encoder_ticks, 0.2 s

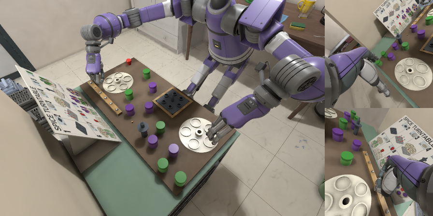R joints 106 45 -60 71 87 -67 -25, 659 -235 96, 0 -1 -100, 71 70 0, 2, tips 18 34 106, 18 58 108, 7 44 65, -10 42 57. L joints 88 73 -29 102 85 -80 0, 525 363 202, 0 0 -100, -93 38 -1, 96, tips 15 12 123, 21 -106 124, 4 -106 125, -13 -107 122. Torso joints 310. Base. Camera 845 431 652, -41 -47 -79, -73 68 -3
3254,2555,1362,2852,3036,1283,1761,2,18,34,106,18,58,108,7,44,65,-10,42,57,3048,2879,1723,3209,3015,1132,2051,96,15,12,123,21,-106,124,4,-106,125,-13,-107,122,310,0,0,2048

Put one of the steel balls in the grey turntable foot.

3243,2569,1349,2963,3002,1294,1867,0,18,36,105,19,55,106,7,44,65,-10,42,57,3048,2879,1723,3209,3014,1132,2051,96,15,12,123,21,-106,124,4,-106,125,-13,-107,122,310,0,0,2048
